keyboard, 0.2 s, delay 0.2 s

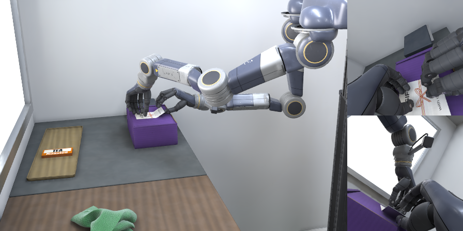R -63 500 1609, -87 45 -20, -44 -89 -11, 15, tips 15 30 125, 21 60 125, 4 60 125, -12 61 121, -28 63 109. L -134 510 1598, -1 100 1, 53 1 -85, 19, tips 15 -31 124, 21 -65 125, 4 -65 125, -13 -67 122, -27 -69 109. Base. Camera 610, -1 31 95, 100 3 0

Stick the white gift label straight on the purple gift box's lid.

R> d1 x4 L> z10 thumb 1 1 0 middle 0 -1 0
